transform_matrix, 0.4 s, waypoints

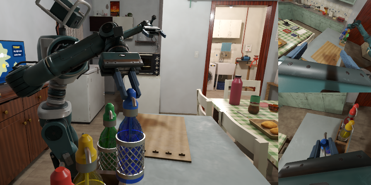R 186 -725 307, 7 -70 -71, -99 -10 0, 27. L 596 -10 499, -4 -93 -37, -100 4 0, 110. Base. Camera 37 -1167 421, 35 91 -23, 93 -36 2
right matrix: 0.075 -0.995 0.073 0.186 -0.706 -0.104 -0.700 -0.725 0.704 0.001 -0.710 0.307; gripper: 0.027
left matrix: -0.011 -0.999 -0.035 0.596 -0.371 0.037 -0.928 -0.010 0.928 0.002 -0.372 0.499; gripper: 0.110
base: 0.000 0.000 0.000

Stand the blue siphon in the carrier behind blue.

right matrix: -0.039 -0.999 -0.038 0.108 -0.707 0.055 -0.705 -0.725 0.706 0.000 -0.709 0.309; gripper: 0.016
left matrix: -0.011 -0.999 -0.035 0.596 -0.371 0.037 -0.928 -0.009 0.928 0.003 -0.371 0.499
